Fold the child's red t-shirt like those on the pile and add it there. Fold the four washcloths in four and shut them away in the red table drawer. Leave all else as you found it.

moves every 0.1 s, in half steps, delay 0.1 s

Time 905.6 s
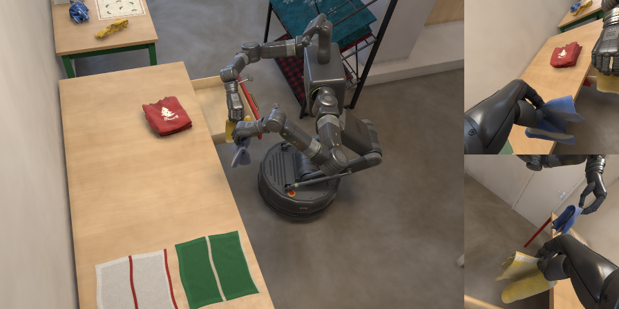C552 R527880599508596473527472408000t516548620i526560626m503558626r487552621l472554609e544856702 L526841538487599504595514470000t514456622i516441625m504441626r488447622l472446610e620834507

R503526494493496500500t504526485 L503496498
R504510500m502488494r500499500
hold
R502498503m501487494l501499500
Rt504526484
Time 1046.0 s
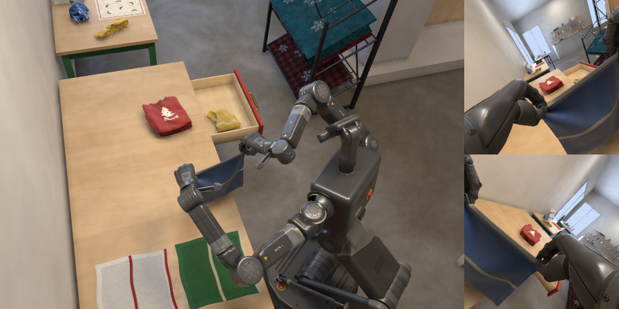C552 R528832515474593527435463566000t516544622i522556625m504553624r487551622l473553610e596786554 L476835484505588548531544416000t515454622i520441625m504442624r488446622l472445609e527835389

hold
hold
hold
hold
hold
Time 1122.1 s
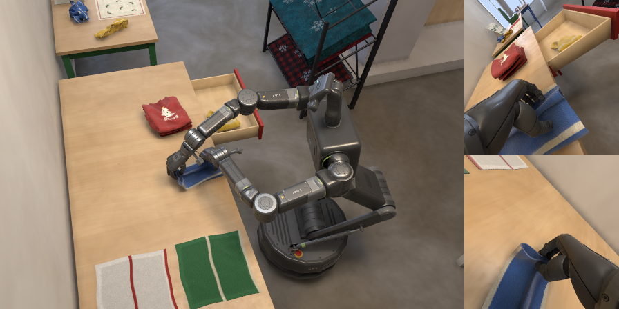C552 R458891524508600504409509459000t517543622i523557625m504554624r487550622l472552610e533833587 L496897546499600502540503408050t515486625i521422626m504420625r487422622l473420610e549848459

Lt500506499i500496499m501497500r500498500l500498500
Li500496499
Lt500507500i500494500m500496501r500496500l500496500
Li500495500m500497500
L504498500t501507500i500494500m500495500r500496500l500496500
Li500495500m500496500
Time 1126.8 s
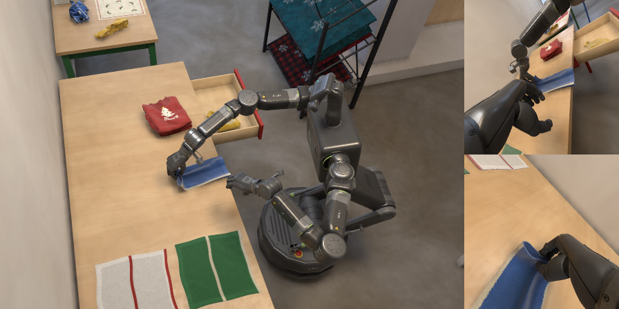C552 R458890523508600504409509459000t517543622i523557625m504554624r487550622l472552610e533833587 L527866490482597515574524437042t515482624i521425625m504424625r487425621l473418609e606837410

L505496493500498500500t500499500i500501500m500501500l500501500
L501498502t500495499i500503499m500503499l500503500
Lt500503500i500499500m500501500
hold
R504494502499500503500
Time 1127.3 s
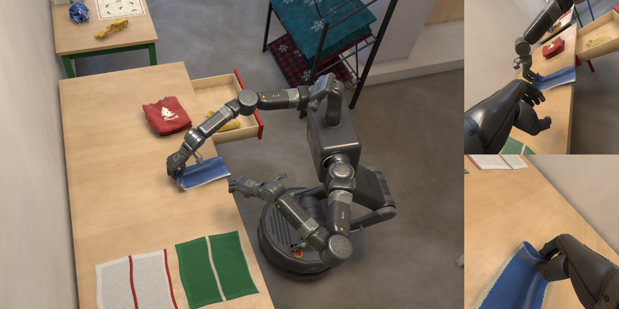C552 R458891523508600504409509459000t517543622i523557625m504554624r487550622l472552610e533833587 L527866488481597515575524438037t515478624i521427625m504426625r487425621l473423609e607837410

R507486505499500505500 Li500499500
R514478508496500509500
R519468509494502513500
R525466511491502517500
R526466513491502517500
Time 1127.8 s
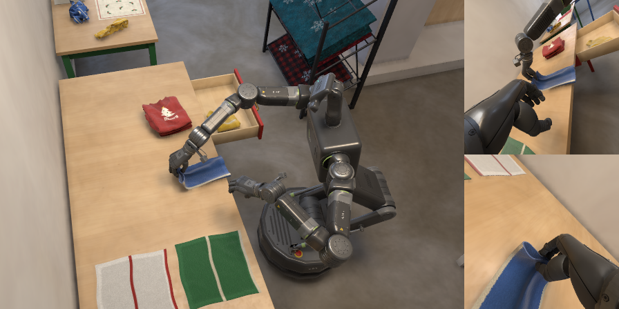C552 R461885524499600500408499460000t517543622i523557625m504554624r487550622l472552610e532827597 L527866488481597515575524438040t515480624i521426625m504425625r487425621l473423609e607837410

R528472512491500517500
R528474512493502516500
R530478512493502516500
R531480514491502517500
R533482518492500518500
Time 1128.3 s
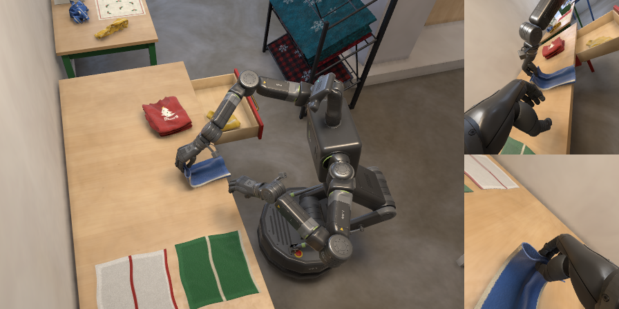C552 R467880527485599493409483462000t517543622i523557626m504554624r487550622l472552610e534821609 L527866488481597515575524438040t515480624i521426625m504425625r487425621l473423609e607837410

R535484517492500518500
R538484517492500518500
R538486517491502517500
R538488517492502518500e507502535
R540492516494502517500
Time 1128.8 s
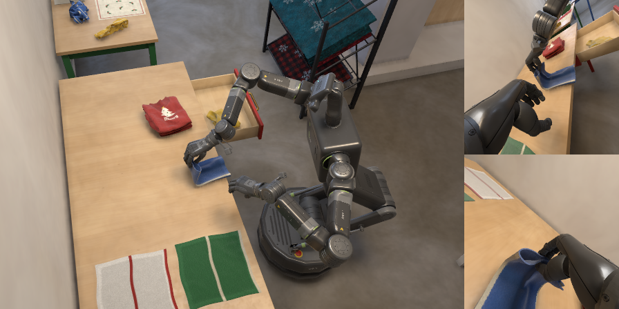C552 R475877530469594487413466464000t517543622i523557626m504554624r487550622l472552610e535821620 L527866488481597515575524438040t515480624i521426625m504425625r487425621l473423609e607837410

R540492516494500517500
R538494517491500517500
R536500518492500518500
R538506517492500518500
R537508516492500518500
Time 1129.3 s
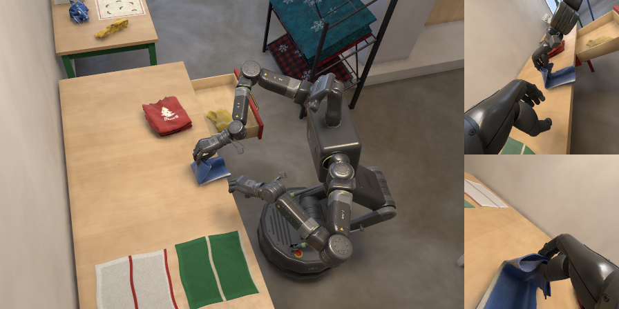C552 R484876534455587482419451467000t517544622i523557626m504554624r487550622l472552610e537826628 L527866488481597515575524438040t515480624i521426625m504425625r487425621l473423609e607837410

R537512516492500518500e505530520
R535514517492500518500e505532516
R535516517492500518500e505534516
R535520517492500518500e505540516
R534518515492500518500
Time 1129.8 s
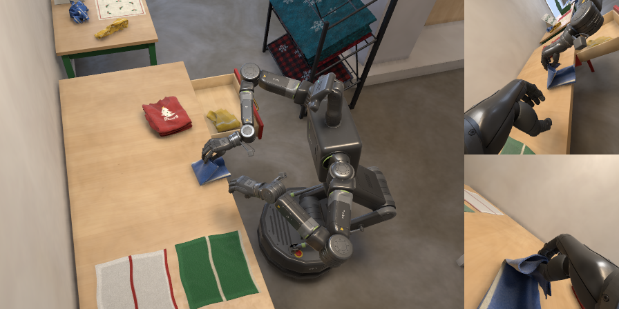C552 R492879537442578476428437470000t517544622i523557626m504554624r487550622l472552610e538834632 L527866488481597515575524438040t515480624i521426625m504425625r487425621l473423609e607837410

R532518516492500518500
R530520515492500518500
R529524513493500516500
R529528513493500516500
R526524513495500515500e505534501
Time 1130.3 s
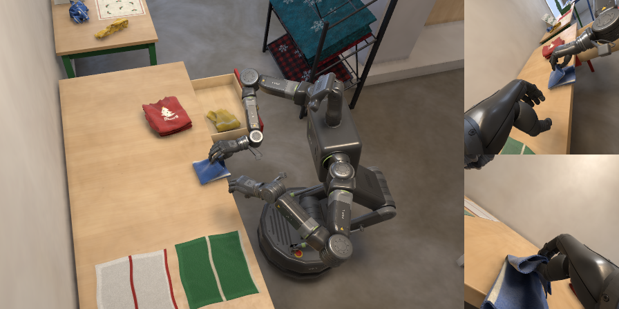C552 R498884540432568472437427474000t517544622i523557626m504554624r487550622l472552610e539843635 L527866488481597515575524438040t515480624i521426625m504425625r487425621l473423609e607837410

R519522509495500512500e503526498
R513512506496500509500
hold
hold
hold
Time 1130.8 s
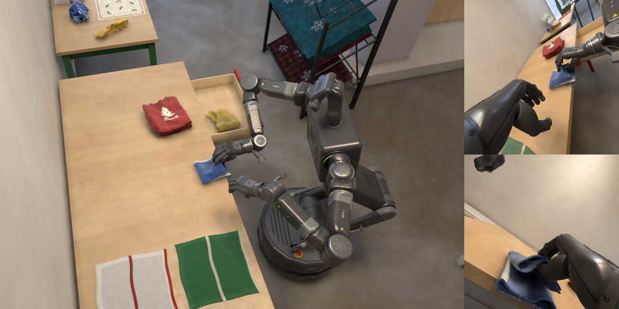C552 R501888541427561470443421477000t517544622i523557626m504554624r487550622l472552610e540849635 L527866488481597515575524438040t515480624i521426625m504425625r487425621l473423609e607837410

hold
hold
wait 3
R510504506505494509500
R519508509513486518500
R524514514518482522500
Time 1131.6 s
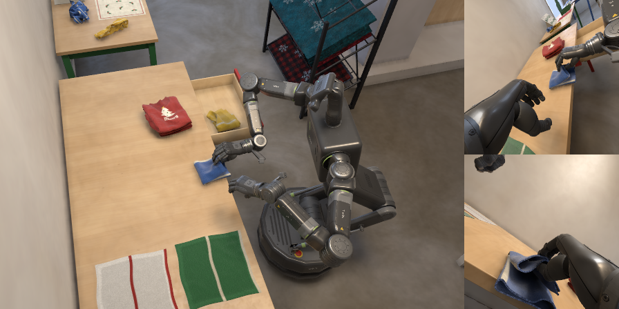C552 R501888541426560470445420475000t517544622i523557626m504554624r487550622l472552610e541849635 L527866488481597515575524438040t515480624i521426625m504425625r487425621l473423609e607837410

R520510511516484523500
R516510507511490515500
R512508505e500500500
R509506504501498502500
R506504503
